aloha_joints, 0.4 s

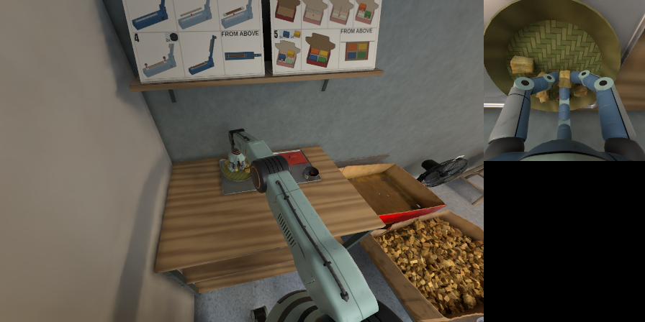R joints -9 74 33 0 61 -55, 721 118 36, 12 3 -99, 43 90 8, 17, tips 0 -16 146, 15 9 146, -13 8 146. Torso joints 311. Base. Camera 50 196 747, 71 -12 -70, -17 -99 0
[-0.156, 1.286, 0.571, -0.004, 1.073, -0.959, 0.12, 0.000, -0.016, 0.146, 0.015, 0.009, 0.146, -0.013, 0.008, 0.146, 0.311, 0.000, 0.000, 0.000]

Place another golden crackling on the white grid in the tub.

[-0.103, 1.062, 0.927, -0.065, 0.897, -0.868, 0.01, 0.000, -0.011, 0.144, 0.008, 0.005, 0.143, -0.007, 0.004, 0.143, 0.311, 0.000, 0.000, 0.000]
